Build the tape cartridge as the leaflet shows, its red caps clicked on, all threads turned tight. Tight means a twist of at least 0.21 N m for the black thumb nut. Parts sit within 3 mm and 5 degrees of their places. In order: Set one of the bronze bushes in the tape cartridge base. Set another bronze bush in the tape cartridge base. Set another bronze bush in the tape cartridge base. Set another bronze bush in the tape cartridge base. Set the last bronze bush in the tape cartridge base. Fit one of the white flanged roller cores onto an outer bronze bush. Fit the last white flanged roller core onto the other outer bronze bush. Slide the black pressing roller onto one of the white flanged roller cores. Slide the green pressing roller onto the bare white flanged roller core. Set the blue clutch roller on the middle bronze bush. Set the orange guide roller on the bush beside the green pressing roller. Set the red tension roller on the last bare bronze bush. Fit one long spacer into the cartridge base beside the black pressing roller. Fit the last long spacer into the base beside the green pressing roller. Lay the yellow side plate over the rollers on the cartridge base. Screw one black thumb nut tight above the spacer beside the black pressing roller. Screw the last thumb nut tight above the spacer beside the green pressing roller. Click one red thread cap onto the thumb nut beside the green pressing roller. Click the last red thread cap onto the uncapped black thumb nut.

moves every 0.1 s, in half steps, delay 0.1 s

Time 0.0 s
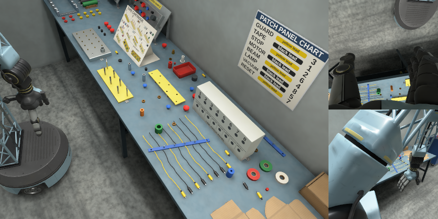C549 R362741435500600500473500596152t500408676i530590678m500590678r470590678e318566448

hold
Ri500503499r500503499
Ri500513494r500513494
Ri500520490r500520490
Ri500528482r500528482
Ri500522485r500522485
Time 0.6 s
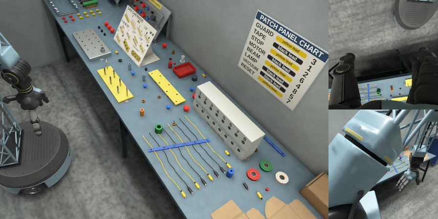C549 R362741435500600500473500596152t500408676i530601674m500590678r470601674e318566448

Ri500515489r500515489
Ri500508494r500508494
hold
hold
R500496500t500504500m500497500
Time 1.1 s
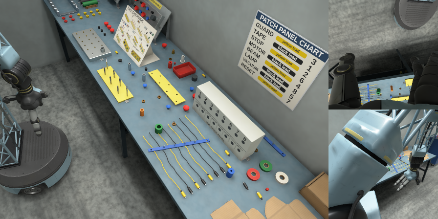C549 R362741435500600500473500596152t500407676i530624658m500590678r470624658e318566448

R500488500t500507500m500493500
R500480500t500510500m500490500
R498474502t500511500m500489500
R500480502t500510499m500490499
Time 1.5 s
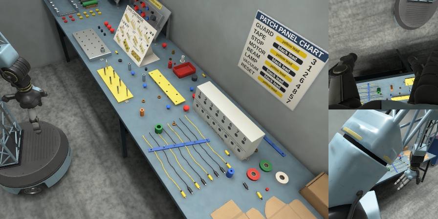C549 R362738435500600500473500596142t500416676i530624658m500581679r470624658e316565448

Rt500508499m500490499
R500498500t500507499m500489499
Rt500506500m500489500
Rt500507500m500489500
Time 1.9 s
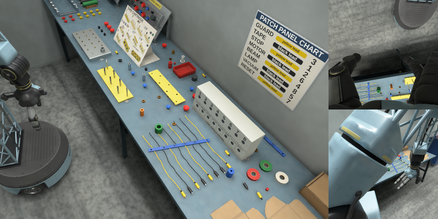C549 R362736435500600500473500596119t500425676i530624658m500568678r470624658e315563449

R500500500t500507500m500489500
R502506500t500508500m500488500e498506498
R500516500t500509500m500488500e496516498
R498528500t500509500m500488498e498528498
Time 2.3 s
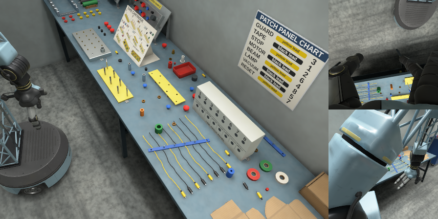C549 R362737435500600500473500596098t500433676i530624658m500555678r470624658e315563449

R498536500t500509500m500488492e500536500
R500546500t500509500m500488487e504544498
R500552500t500509500m500489485e506550498
R500552500t500509500m500490490e504548498
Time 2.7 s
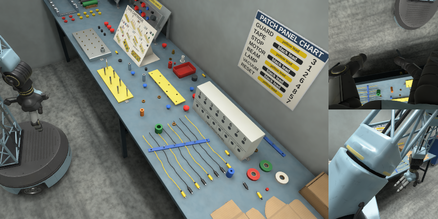C549 R362746435500600500473500596073t500442676i530624658m500539668r470624658e315571448

R500546500t500510497m500490495e502546500
R500542502t500511492m500490498e500542502
R500542502t500512487m500494499e500542502
R500542500t500511484m500495499e498542500
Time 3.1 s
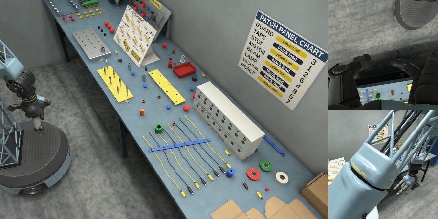C549 R362755435500600500473500596049t500455672i530624658m500527661r470624658e316581448

R502542500t500510488e498542500
R500544500t500509493m500498500e500544500
R500542500t500507498e500542500
R500538500t500506500e498540500
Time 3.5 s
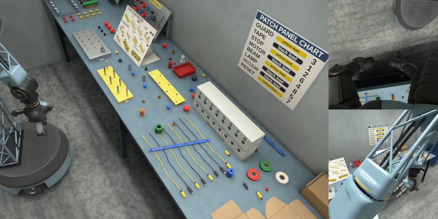C549 R362765435500600500473500596033t500468657i530624658m500524660r470624658e316590448

R500540500t500505501e498540502
R498546502m500498499e500546500
R500546502t500504499i500499501m500495498r500499501e500546500
R500544500t500505498i500495504m500491496r500495504e500544500
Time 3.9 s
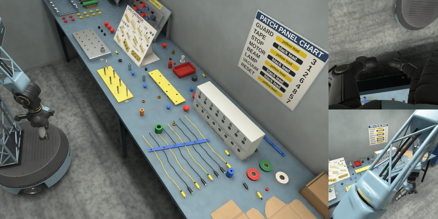C549 R362774435500600500473500596027t500473658i530624658m500523660r470624658e315599448

R500542500t500501500i500501499m500501501r500501499e500542500
R500540500m500504502e500540500
R500538500e500540502
R500538500i500502498r500502498e498540502
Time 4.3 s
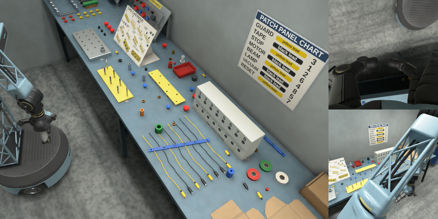C549 R362781435500600500473500596022t500475657i530623659m500521659r470623659e315607448

R500536500e494538502
R500526500e492530502
R500514500e494516502
Re498504500
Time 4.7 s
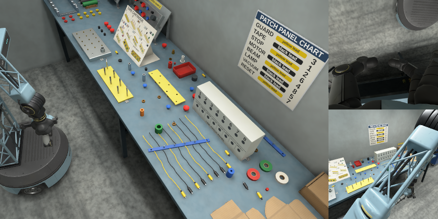C549 R362789435500600500473500596025t500474658i530624657m500523660r470624657e315615448

hold
hold
hold
hold
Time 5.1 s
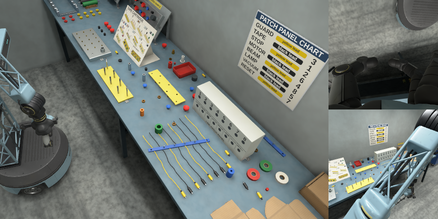C549 R362789435500600500473500596025t500474658i530624657m500523660r470624657e314616448

B501500498
B504500491
B509500481
B515500470
R498500498 B520499461
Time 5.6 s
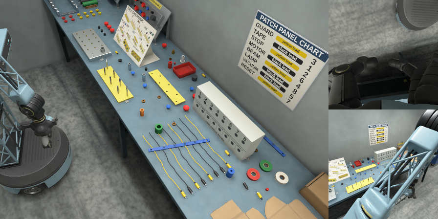C549 R362789434500600500474500597025t500474658i530624657m500523660r470624657e314616447

B524499451
B528499444
B531498437
B534498430
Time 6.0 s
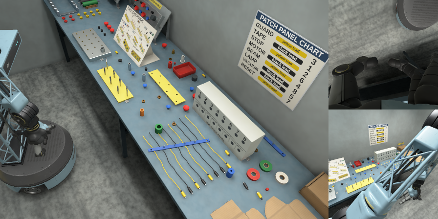C549 R358789420500600500488500599025t500474658i530624657m500523660r470624657e313615441

R498502498 B537497426
B539497424
B540497421
B540497421
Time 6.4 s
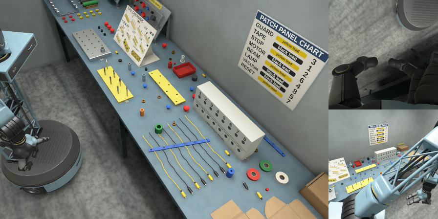C549 R349789400500600500509500600025t500474658i530624657m500523660r470625657e309616430

B539497421
B538497423
B536497427
B534498432
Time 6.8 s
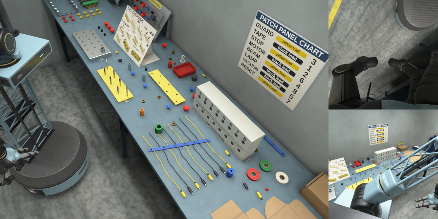C549 R335789382500600500531500595025t500474658i530624657m500523660r470625657e303616420

B531498439
B528498445
B524498452
R502498500 B519499462
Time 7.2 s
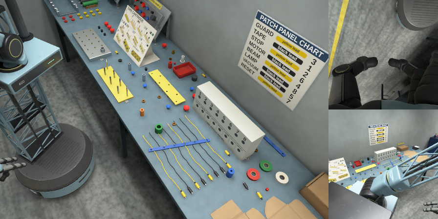C549 R321789370500600500548500588025t500474658i530624657m500523660r470625657e296616413

B514499472
B509499482
R500500502 B505499491
R502500502
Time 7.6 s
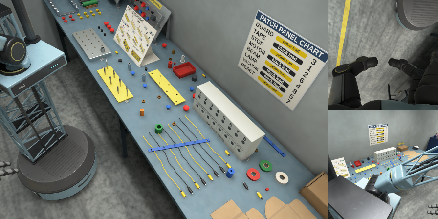C549 R314789365500600500556500583025t500474658i530624657m500523660r470624657e293616411

hold
hold
hold
hold
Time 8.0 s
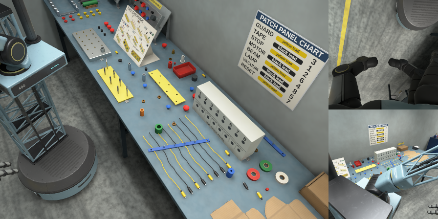C549 R314789365500600500556500583025t500474658i530624657m500523660r470624657e294616410

R500500500
hold
hold
R526496514500494500500 B500500500
R553494531500490500500
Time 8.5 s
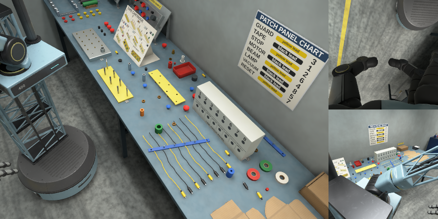C549 R314789365500600500556500583025t500474658i530624657m500523660r470624657e293616410

R583492546500484500500
R599494554500480500500
R611496560500478500500
R617498566500478500500
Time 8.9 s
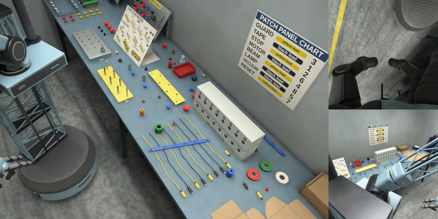C549 R331787374500600500545500589025t500474658i530624657m500523660r470624657e305612411

R621498568500476500500
R619496566500476500500
R617498566502476498500
R617498566502476498500
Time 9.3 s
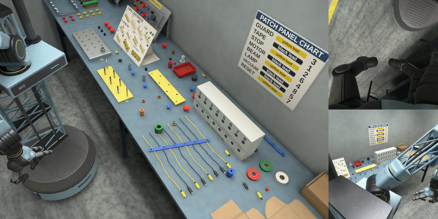C549 R353787386499600499532501595025t500474658i530624657m500523660r470624657e326609414

R619500566500476500500
R621500566500476500500
R621500568500476500500
R617500564502478498500
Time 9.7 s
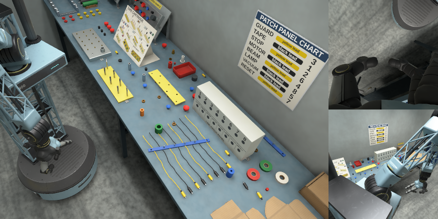C549 R381787401500600500513501599025t500474658i530624657m500523660r470624657e345609419

R617500566502476498500
R619500566500476500500
R619500566500476500500
R619500568500476500500
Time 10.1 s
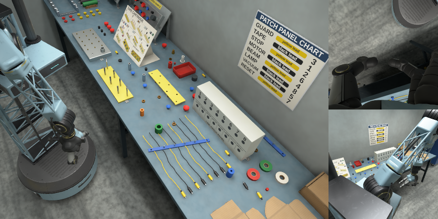C549 R406787414499600500496500600025t500474658i530624657m500523660r470624657e361611424

R617502566500478498500
R617500566500478498500
R617500566500476498500
R617502564500476500500
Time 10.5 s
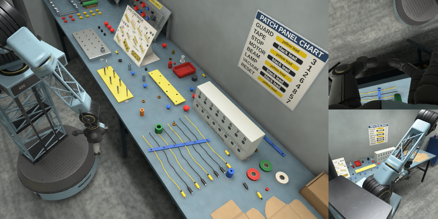C549 R427787426500600500482500598025t500474658i530624657m500523660r470624657e375615429

R619502564500476500500
R619502566500476498500
R617502566500476498500
R617502566500478498500
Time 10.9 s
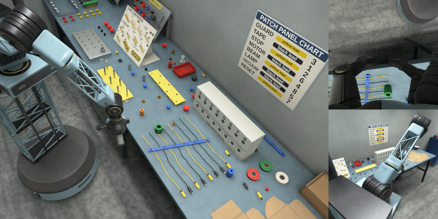C549 R452788439499600500465500594025t500474658i530624657m500523660r470624657e388623433

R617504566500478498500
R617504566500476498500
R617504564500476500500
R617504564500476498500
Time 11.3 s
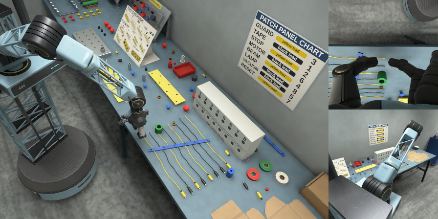C549 R479788454499600500448500585025t500474658i530624657m500523660r470624657e401633438

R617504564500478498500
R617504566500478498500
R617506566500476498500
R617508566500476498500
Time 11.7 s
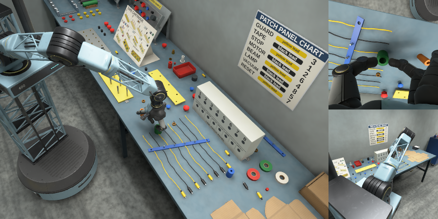C549 R501789465499600500436499577025t500474658i530624657m500523660r470624657e414647445

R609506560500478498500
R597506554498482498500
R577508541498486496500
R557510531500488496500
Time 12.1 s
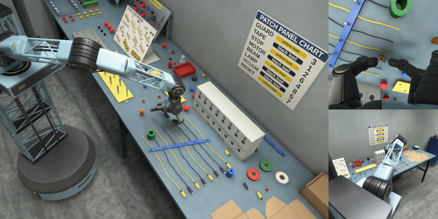C549 R526790478499600500424499565025t500474658i530624657m500523660r470624657e426664456

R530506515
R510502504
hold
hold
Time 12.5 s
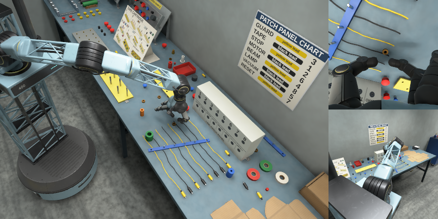C549 R531792481500600500421500562025t500474658i530625657m500523660r470624657e430671461

R494502506
R492506514498500500500
R492518514
R496532510
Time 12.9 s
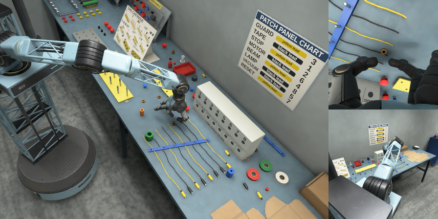C549 R530792483500600500421500562025t500474658i530625657m500523660r470624657e430670462

R498546502
R500552500
R498556500
R500554500
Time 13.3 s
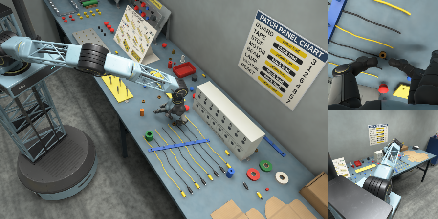C549 R530802484500600500421500562025t500474658i530625657m500523660r470625657e432675463

R500538500
R500522500
hold
hold
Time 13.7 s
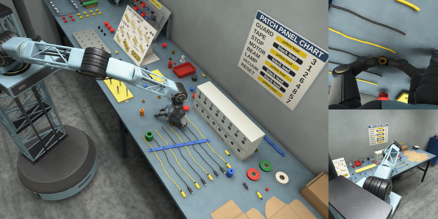C549 R530809484500600500421500562025t500474658i530625657m500523660r470625657e433681464

hold
R500496500t500503500m500498500
R500492500t500506500m500495500
R500492500
Rm500495500
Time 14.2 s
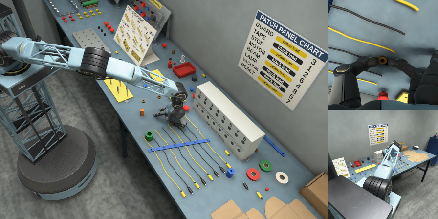C549 R530808484500600499421500562020t500477658i530625657m500520660r470625657e433680464

Rt500503500m500495500
Rt500499500m500499500
R500498500t500500499i500499501m500498499r500499501
R500494500t500501498i500493506m500496498r500493506
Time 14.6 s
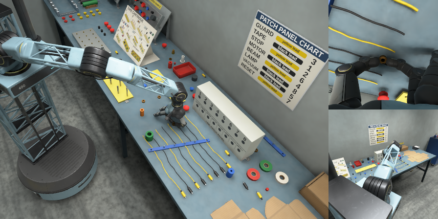C549 R530808484500600499421500562015t500479658i530625657m500517660r470625657e433680464

R500484500t500503499m500495498
R500468500i500492506r500492506
R500450500t500503499i500492506r500492506
R500430500i500492506m500495498r500492506
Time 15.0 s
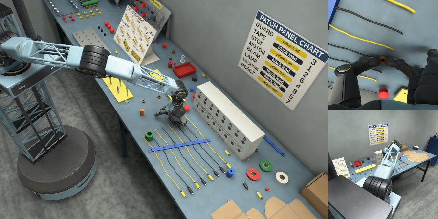C549 R530804484500600499421501562013t500479658i530617663m500516660r470617663e432678464

R494418506500504500500i500492505r500492505
R467420529500520500500t500504498i500492505r500492505
R433436557502540500500i500492505r500492505e472400503
R411456574502552500500i500492504r500492504e470396515
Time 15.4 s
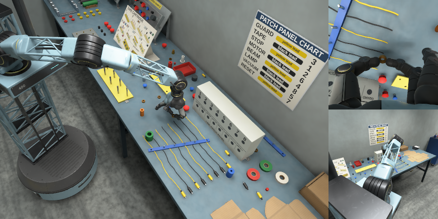C549 R528790486501600499425501566013t500479658i530608669m500516660r470608669e429664463

R405470578500556502500e469402531
R403478580500558502500
R402478584502558502500
R402478582502558502500
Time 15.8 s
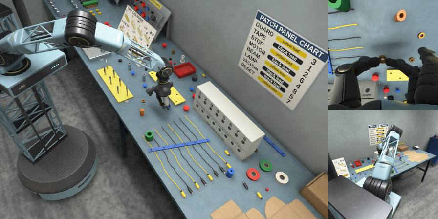C549 R509783502501600499456501590013t500479658i530600673m500516660r470600673e423643470

R403480580502558502500
R402482582500558502500
R402482582500558502500
R402482582502558502500
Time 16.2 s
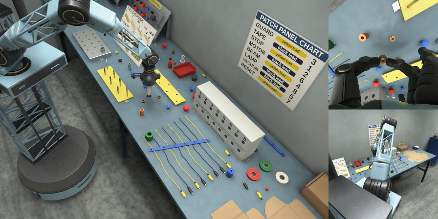C549 R489779519501600499496501600013t500479658i530600673m500516660r470600673e417627484

R403484580502558502500
R403488580500558502500
R402492582500558502500
R402500582500558502500
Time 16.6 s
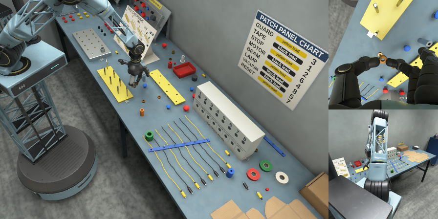C549 R467775538501600499542500591013t500479658i530600673m500516660r470600673e409614501

R405510578500558502500
R411520572500554502500
R419526567500548502500
R437524553502536502500
